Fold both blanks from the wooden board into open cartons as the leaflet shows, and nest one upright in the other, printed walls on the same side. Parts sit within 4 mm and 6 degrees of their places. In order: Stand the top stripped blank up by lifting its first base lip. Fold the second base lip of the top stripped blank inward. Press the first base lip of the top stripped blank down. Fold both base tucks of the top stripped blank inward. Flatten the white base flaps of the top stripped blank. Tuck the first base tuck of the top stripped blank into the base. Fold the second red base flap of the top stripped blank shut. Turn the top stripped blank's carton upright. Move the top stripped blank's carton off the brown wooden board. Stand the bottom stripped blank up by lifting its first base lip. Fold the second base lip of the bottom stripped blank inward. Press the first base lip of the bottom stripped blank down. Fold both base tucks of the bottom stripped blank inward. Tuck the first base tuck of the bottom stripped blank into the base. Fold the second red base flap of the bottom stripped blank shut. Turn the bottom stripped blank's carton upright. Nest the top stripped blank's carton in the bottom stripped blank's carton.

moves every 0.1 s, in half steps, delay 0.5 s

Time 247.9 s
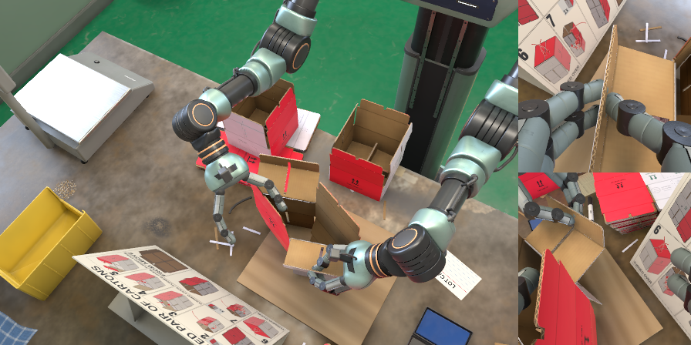C558 R472717353545558432413511452105t500439646i512560647m488560647e491701456 L501732329432572514515495599000t500507644i512494646m488494646e589696385

hold
R503496501
hold
R501496504
hold
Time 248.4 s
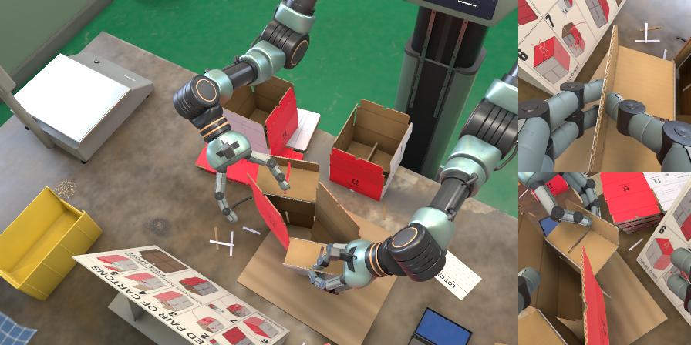C558 R473710360545558432413510452105t500439646i512560647m488560647e490703461 L501732329432572514515495599000t500507644i512494646m488494646e589696385

hold
R501498502
hold
hold
R479520526495500496500
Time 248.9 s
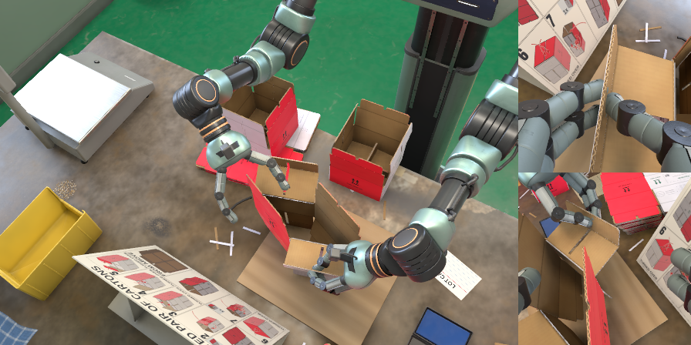C558 R473709360545558432413510452105t500439646i512560647m488560647e490703461 L501732329432572514515495599000t500507644i512494646m488494646e589696385

R458540549488500493500
R450544559489500495500
R451540556492500496500
R456536550492502496500
R461536547495502496500 Lm500524486
R464534547496502498500
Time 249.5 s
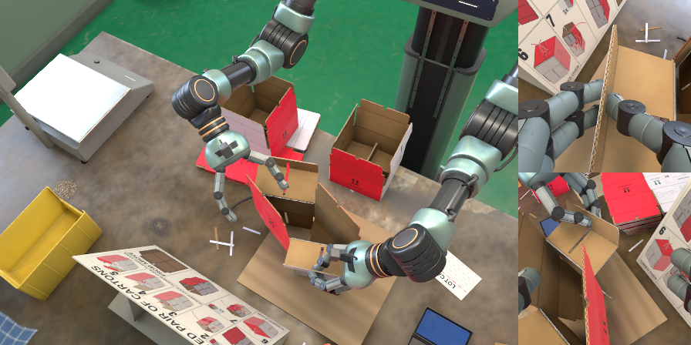C558 R471711362545557431413511452105t500439646i512560647m488560647e488703464 L501732329432572514515495599000t500507644i512494646m488495646e589696385

R470532549494502499500
R475534553493502497500
R482536557494504494500
R504536553492504496500
R529534543492506496500
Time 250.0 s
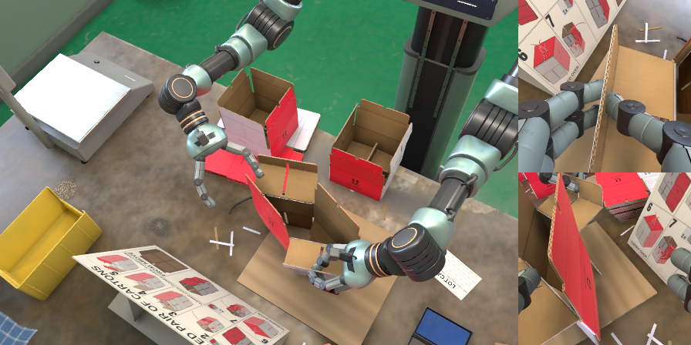C558 R457723377547549427413511451105t500439646i512560647m488560647e481704480 L501732329432572514515495599000t500507644i512494646m488494646e589696385

R550524522492506496500
R565512500495504496500
R571506484496504498500
R568504477496504498500
R563502473496504498500
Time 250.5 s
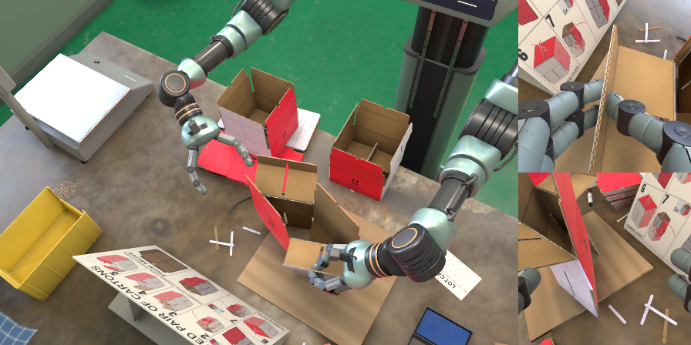C558 R452733391547543423412511453105t500439646i512560647m488560647e479704494 L501732329432572514515495599000t500507644i512494646m488494646e589696385

R556498473
R534498482
R513498494
R503498501500500500500
hold
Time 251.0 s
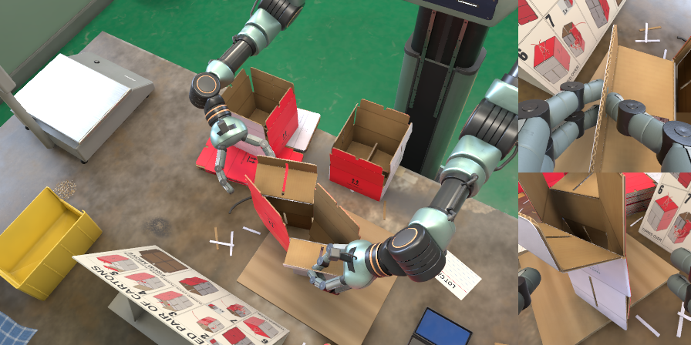C558 R468737390544537418410512457105t500439646i512560647m488560647e490710502 L501732329432572514515495599000t500507644i512494646m488495646e589696385

hold
hold
R504498499
hold
hold
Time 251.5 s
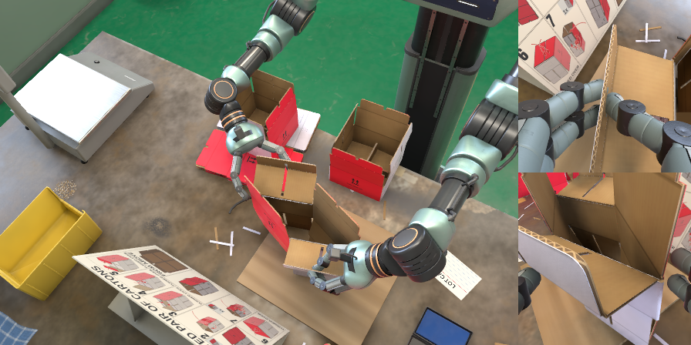C558 R475737386543536418410512458105t500439646i512560647m488560647e496713500 L501732329432572514515495599000t500507644i512494646m488495646e589696385

hold
R502498499
R500500493
R504504481500492500500 L511496498504492499500
R512508471500486500500 L518494495511484498500
R525506479501486497500 L520494494512482497500
R535502499502486496500 L520494494512482497500
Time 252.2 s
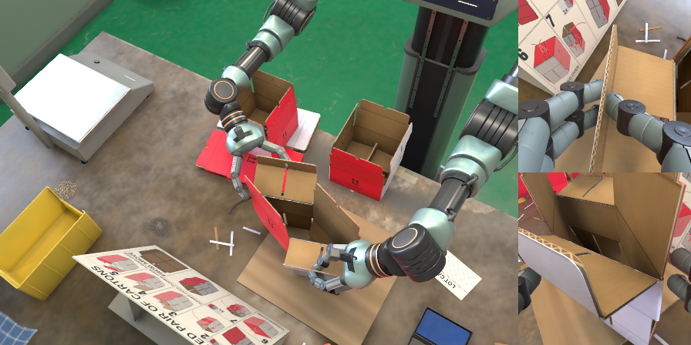C558 R475737386543536418410512458105t500439646i512560647m488560647e496713499 L501732329432572514515495599000t500507644i512494646m488495646e589696385

R537496509507488493500 L521494496511482498500
R534490511511490488500 L521494498511482498500
R534488509512492485500 L522494500513482498500
R537488505512492482500 L522494497513480498500
R539490501512492485500m500499500 L522494497512480500500
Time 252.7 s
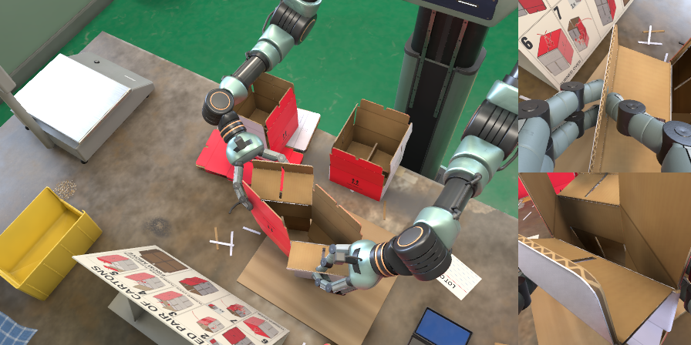C558 R478739381550536421414513451105t500439646i512560647m488560647e496713491 L503731328432572512505489599000t500507644i512494646m488494646e590698386

R540490500511490488500 L523496499513480498500
R535492499511490491500 L522494500513480498500
R526492495511490491500 L523494502512480500500
R508494490509492492500 L521494503512480500500
R496494486507494493500 L519494504513482501500
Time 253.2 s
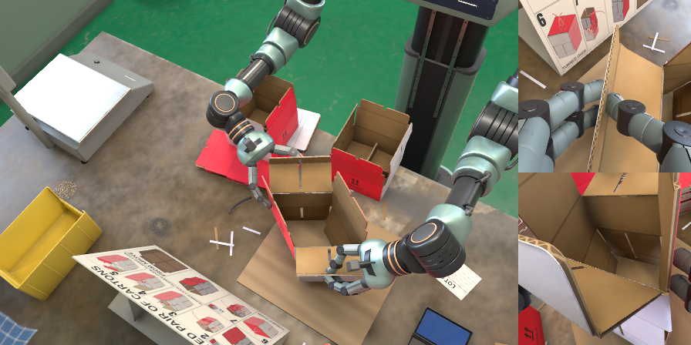C558 R487737383561536430421528445105t500439646i512560647m488561646e499714489 L509730327431572508487477597000t500507644i512495646m488494646e594701387

R493496490505496497500 L514496503507488500500
L506498501
hold
hold
R500494488507504496500 L519496507500490500500
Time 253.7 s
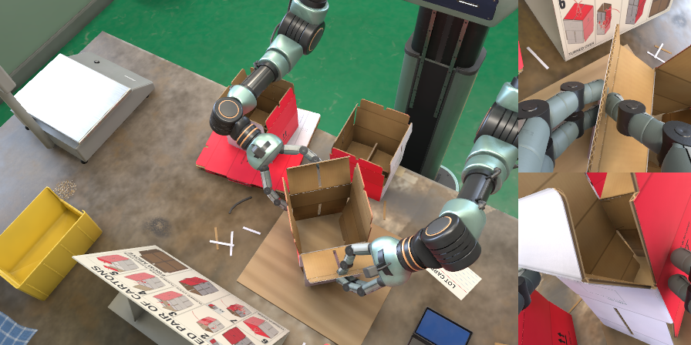C558 R495735382571536439429541442105t500439646i512560647m488560646e500714482 L515729326431572504469466589000t500507644i512495646m488494646e598704389

R499490472513508491500 L538494511500478500500
R504490466511510495500 L547496513500474500500
R510494467507514503500 L543496515500476500500
R515498471501518509500 L543496517499476498500
R520504475496516512500 L541496519499474498500
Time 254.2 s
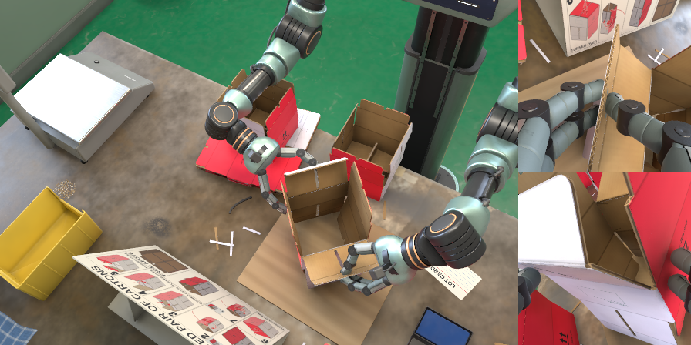C558 R494735380572536441431543442105t500439646i512560647m488560646e499713479 L516729327431572502465464586000t500507644i512495646m488494646e600705390

R523508480492512517500 L539498520499474498500
R523508480488508522500 L539498520499476498500
R521510484487502523500 L535498517500478500500
R520512487488498525500 L531500518500478500500
R514512493488498525500 L520502513499486498500
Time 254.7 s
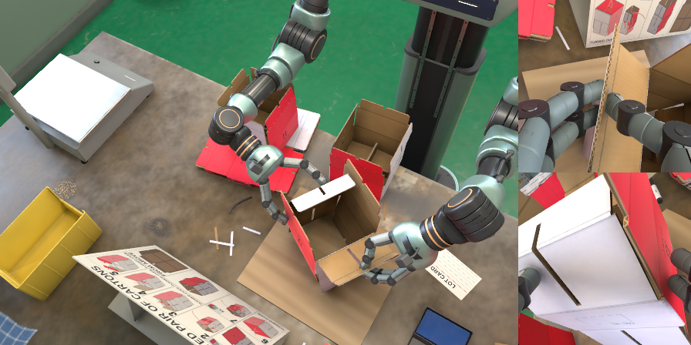C558 R495734371566540436426548453105t500439646i512560647m488560646e502713474 L527728329432572487447464577000t500507644i512495646m488494646e608712400

R509510496489500524500 L513502508501492497500t500475485m500525485
R502506496494500513500 L506500506502496499500
R496500493
hold
R497498499
